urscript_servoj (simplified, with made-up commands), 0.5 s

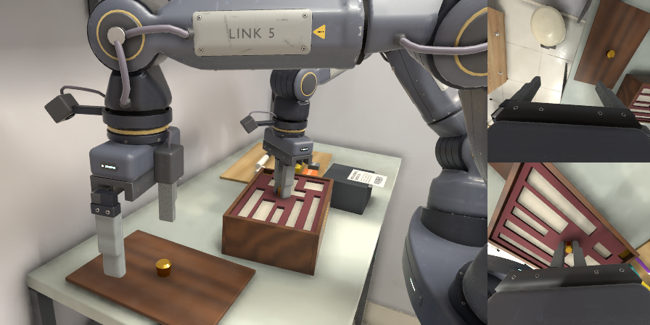R joints -16 42 25 88 -35 69 12, 453 11 96, 0 1 -100, 67 -74 0, 15. L joints 4 36 -12 54 -13 86 -13, 562 379 177, 0 0 -100, 0 -100 0, 110. Torso joints 369. Base. Camera 361 717 416, 23 -91 -35, -96 -26 5
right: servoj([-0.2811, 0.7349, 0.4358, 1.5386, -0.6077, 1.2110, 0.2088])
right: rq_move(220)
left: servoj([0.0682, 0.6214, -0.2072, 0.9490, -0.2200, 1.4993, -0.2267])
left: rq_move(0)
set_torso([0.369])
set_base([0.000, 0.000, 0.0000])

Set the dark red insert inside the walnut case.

right: servoj([-0.2700, 0.7593, 0.4199, 1.5751, -0.6261, 1.1445, 0.2209])
right: rq_move(236)
set_base([0.000, 0.000, 0.0003])
